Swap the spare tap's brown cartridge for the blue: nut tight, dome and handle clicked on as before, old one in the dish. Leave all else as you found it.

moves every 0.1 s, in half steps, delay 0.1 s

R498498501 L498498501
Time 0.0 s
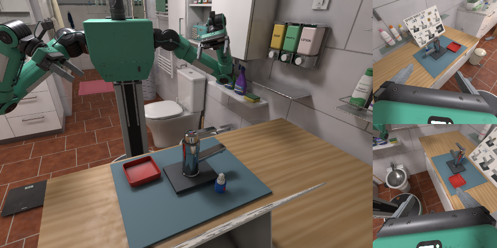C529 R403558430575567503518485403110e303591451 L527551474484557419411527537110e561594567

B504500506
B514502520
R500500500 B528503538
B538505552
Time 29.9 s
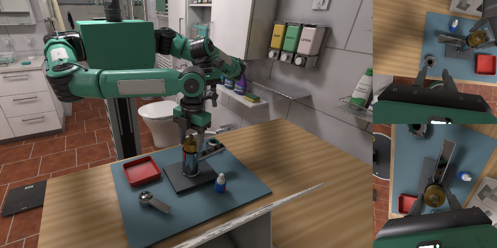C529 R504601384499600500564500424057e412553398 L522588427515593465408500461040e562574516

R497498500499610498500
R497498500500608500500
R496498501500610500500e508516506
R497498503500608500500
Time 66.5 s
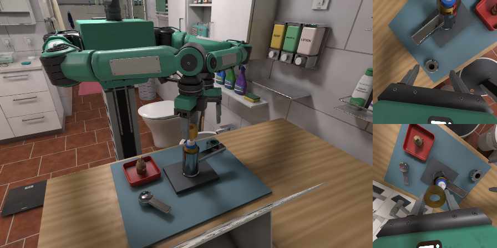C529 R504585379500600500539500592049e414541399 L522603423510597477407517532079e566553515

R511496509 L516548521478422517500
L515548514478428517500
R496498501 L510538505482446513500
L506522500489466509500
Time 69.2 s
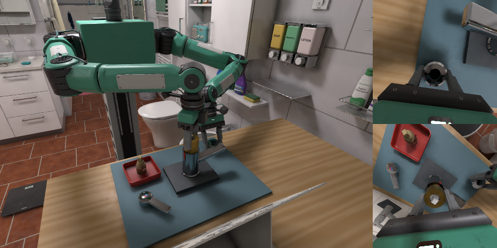C529 R504598384500600500536500593049e412548398 L529631423517592465409500458056e565570523

R496510501 L498498501500500500490
L497498503500500500490
hold
L497498500
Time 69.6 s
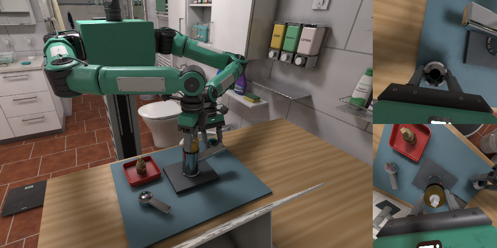C529 R504600384500600500536500593049e412549398 L529631423516592465409500458056e565570524

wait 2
R496504501500546500500 L497488500
R496504501500592500500e504518505 L499476498500504500500
R496502501500608500500 L502458499500506500500
R496502501500610500500 L505442496500508500500
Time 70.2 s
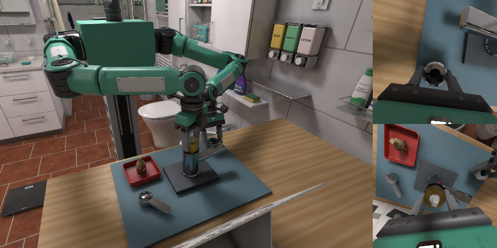C529 R504600384500600500565500576049e412550398 L529629423516592464409500459056e565569524

R496502501500612500500 L508434493502510499500
R496502501500610500500 L512430489500510500500
R497502503500610500500 L518428487500510500500
R497502503500610500500 L521430487500510500500e505464493
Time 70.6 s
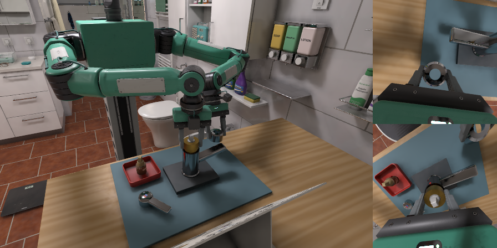C529 R504600384500600500600500505049e412551398 L532616421513592464406500465056e567563524

R497502503500612500500 L521430484499510498500
R497502503500612500500 L522432483499508498500
R497502503500612500500 L525432483500508500500
R497502503500610500500 L524434485500510500500
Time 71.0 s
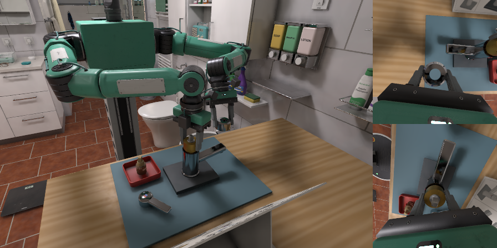C529 R504600384500600500571500430049e412553398 L537601418511592462404500472056e568556524

R498502501500610500500 L521436484500510500500
R498502501500610500500 L518442487500508500500
R498502501500610500500 L512458489499506498500
R498502501500610500500 L508472493499504498500
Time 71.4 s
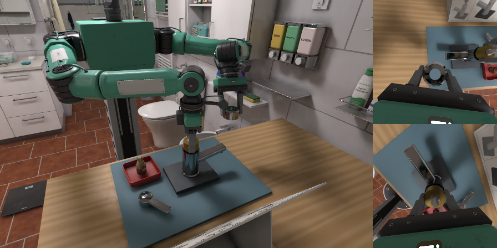C529 R504600384500600500488500401049e412554399 L543587414508592462402500479056e568550522

R498502501500612500500
R498502501500610500500e507518508 L498494501
R498502501500610500500
R498500501500610500500
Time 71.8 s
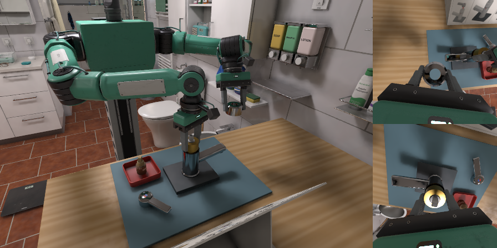C529 R504600384500600500419500442049e412557399 L543584414508592461402500480056e568550522

R497500500500612500500
R497500500500612500500
R497500500500610500500 L497498500
R497500500500610500500
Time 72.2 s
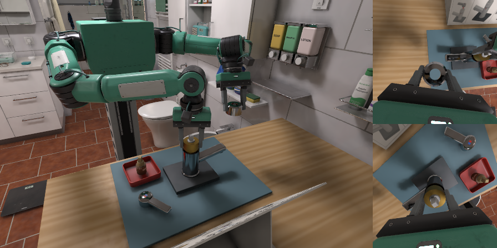C529 R504600384500600500402500520049e413559400 L543584414508592461402500480056e568550522

R497500500500610500500
R496500501500610500500
R496500501500610500500
R496500501500604500500
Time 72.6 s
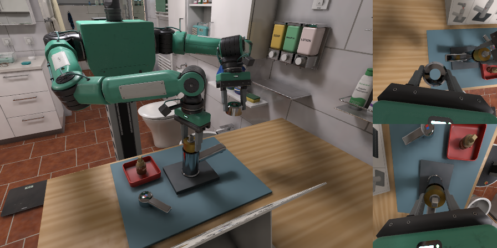C529 R504600384500600500448500585049e413561400 L544584413508592461402500480056e568550522

R496500501500566500500e509512508
hold
hold
hold
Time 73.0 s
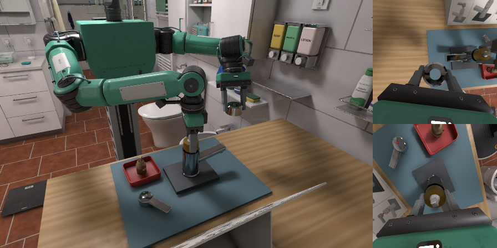C529 R504600384500600500485500599049e413562401 L543584413508592461402500480056e568550522

R496500501500500500510
R496500501500500500508
hold
hold
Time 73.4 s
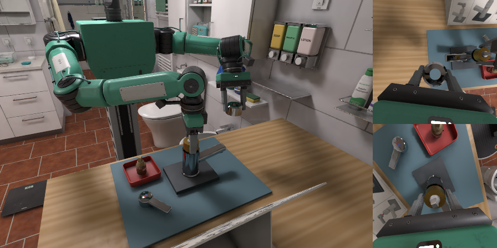C529 R504601384500600500485500599057e413562401 L543584413508592461402500480056e568550522

R497498503500476500500
R497498503500432500500
R497496500500402500500
R497496500500392500500
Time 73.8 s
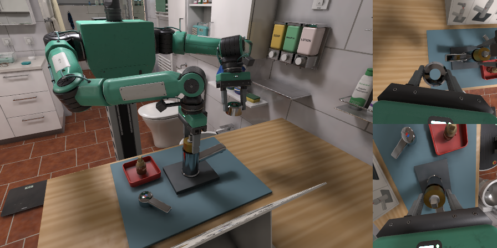C529 R504601384499600500444500583057e413560400 L543584413508592461402500480056e568550522

R496498501502392499500
R496498501502392499500
R498498501499392498500
R498498501499390498500
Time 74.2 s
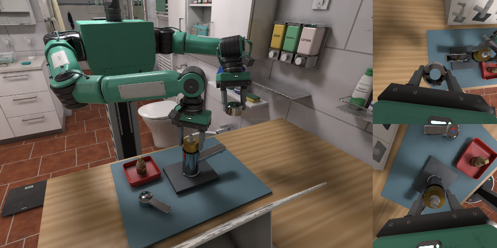C529 R504601384500600500403500526057e413558400 L543584413508592461402500480056e568550522

R497498503500390500500
R496496501500390500500e505500503
R496498501500392500500
R497498503500392500500
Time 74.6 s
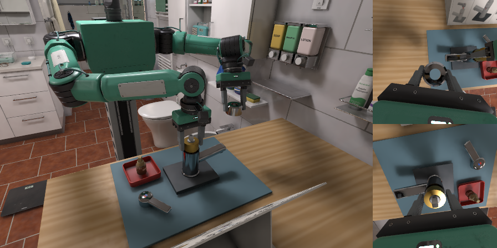C529 R504601384500600500421500438057e412557399 L543584413508592461402500480056e568550522

R498498501500392500500
R497496500502390499500
R496498501502390499500
R496498501500390500500
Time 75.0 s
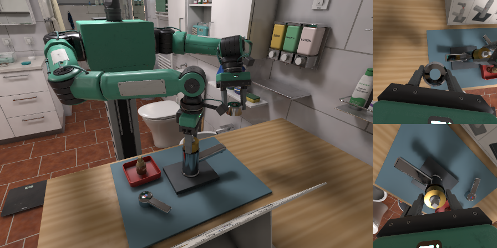C529 R504601384500600500482500402057e412555399 L544584413508592461402500480056e568550522

R496498501500392500500
R498498501500392500500
R497498500502390499500
R496496501502390499500
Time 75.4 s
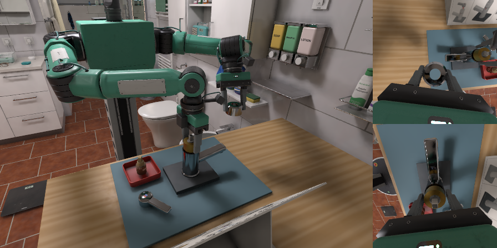C529 R504601384500600500567500426057e412552398 L543584413508592461402500480056e568550522

R496498501499392498500
R497498503499392498500
R496498501500390500500
R497498500500390500500
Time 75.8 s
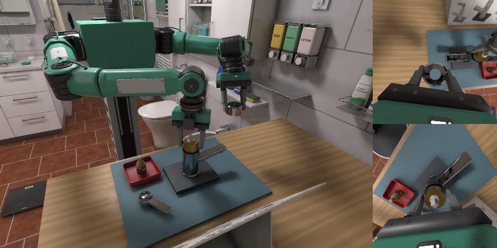C529 R504601384500600500600500499057e411551398 L543584413508592461402500480056e568550522

R497498500500392500500
R497498503500392500500
R497496503500390500500e507506505
R497498500500392500500
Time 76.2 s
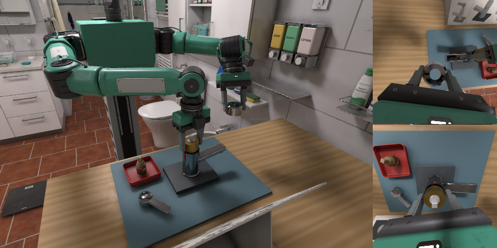C529 R504601384500600500576500565057e411550398 L543584413508592461402500480056e568550522

R497498500500416500500
R496498501500458500500
hold
hold
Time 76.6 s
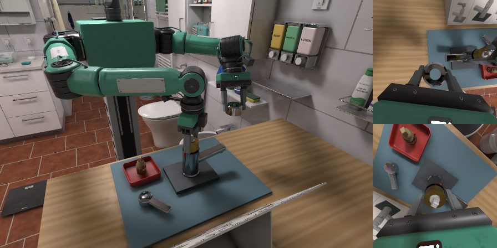C529 R504601384500600500536500593057e412550398 L543584413508592461402500480056e568550522

R497498500500502500482
hold
hold
hold
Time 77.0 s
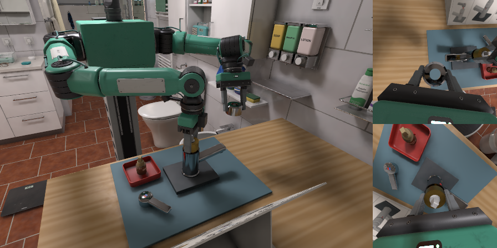C529 R504601384500600500536500593049e412550398 L543584414508592461402500480056e568550522

R497498500499524498500
R497498500500568500500
R496498501500598500500
R496498501500608500500
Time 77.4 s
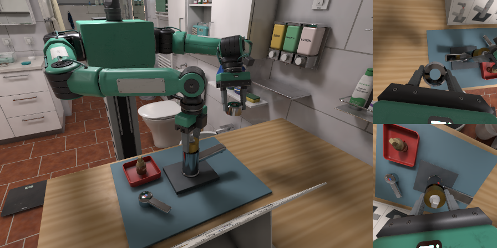C529 R504601384500600500565500576049e412551398 L543584413508592461402500480056e568550522

R496498501500608500500
R496498501500610500500
R496498501500610500500
R496498501500610500500
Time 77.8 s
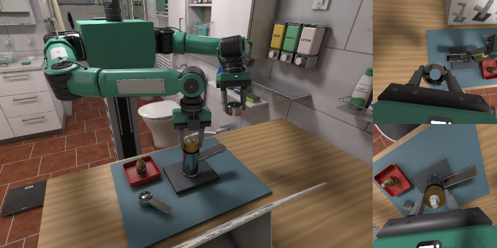C529 R504601384500600500600500494049e411551398 L543584413508592461402500480056e568550522

R496498501500610500500
R496498501500610500500
R496498501500610500500
R497498503500608500500
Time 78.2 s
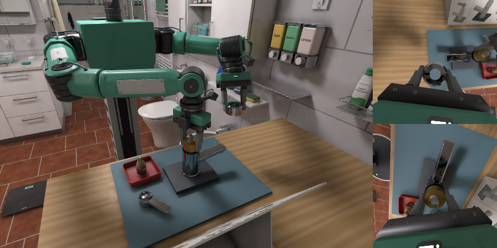C529 R504601384500600500571500430049e411552398 L544584413508592461402500480056e568550522

R497498503500610500500e511514506
R497498503500610500500
R497498503500608500500
R496498501500608500500
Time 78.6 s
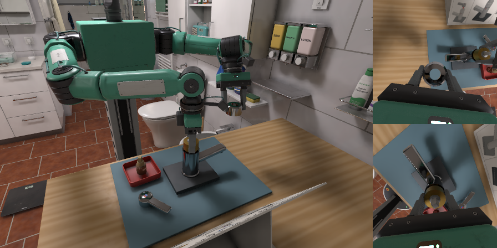C529 R504601384500600499487499401049e412555398 L543584413508592461402500480056e568550522

R496498501500610500500
R496498501500610500500
R497498503502610499500
R498498501502608499500
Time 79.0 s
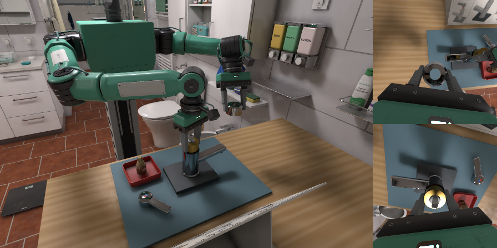C529 R504601384500600499425500434049e412556399 L544584413508592461402500480056e568550522

R497498503500608500500
R497498503500610500500e509514508
R497498503502610499500
R497498503502610499500
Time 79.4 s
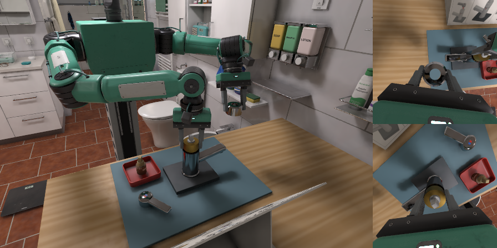C529 R504601384500600500402500521049e412558400 L544584413508592461402500480056e568550522

R497498503500610500500
R497498503500608500500
R497498503500608500500
R497498503500608500500
